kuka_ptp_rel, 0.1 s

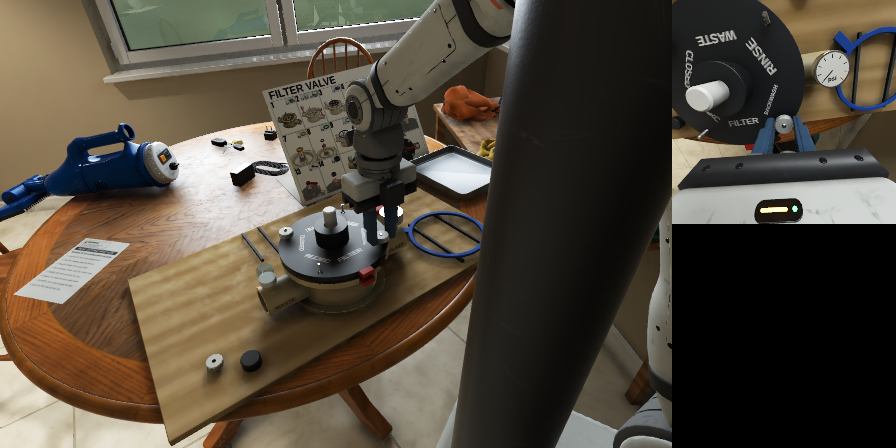R joints -66 14 113 0 54 3, 246 413 131, 0 0 -100, 89 -46 0, 26. Torso joints 355. Base. Camera -214 145 529, 64 51 -57, 56 -82 -10

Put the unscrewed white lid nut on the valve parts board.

PTP_REL {A1 -0.01, A2 -0.04, A3 0.04, A4 -0.03, A5 -0.07, A6 -11.25}
GRIP(14.1)
